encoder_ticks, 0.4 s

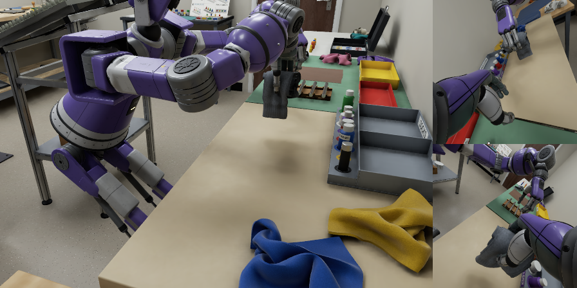R joints 126 24 -68 88 108 -80 -29, 504 35 153, 0 -1 -100, -8 100 -1, 31, tips 15 23 124, 21 69 125, 4 69 125, -13 64 122. L joints 102 64 -36 100 100 -90 -21, 505 278 152, 0 0 -100, -57 82 0, 42, tips 15 -18 124, 24 -75 125, 6 -76 125, -10 -40 66. Torso joints 298. Base. Camera 665 -950 455, -30 84 -45, 94 33 0
3477,2320,1270,3046,3276,1140,1721,31,15,23,124,21,69,125,4,69,125,-13,64,122,3204,2778,1642,3190,3184,1021,1813,42,15,-18,124,24,-75,125,6,-76,125,-10,-40,66,298,0,0,2048

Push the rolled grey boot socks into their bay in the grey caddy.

3477,2321,1270,3047,3276,1140,1721,30,15,24,124,21,69,125,4,69,125,-12,64,121,3204,2778,1642,3190,3184,1021,1814,42,15,-18,124,24,-75,125,6,-76,125,-10,-41,66,298,0,0,2048
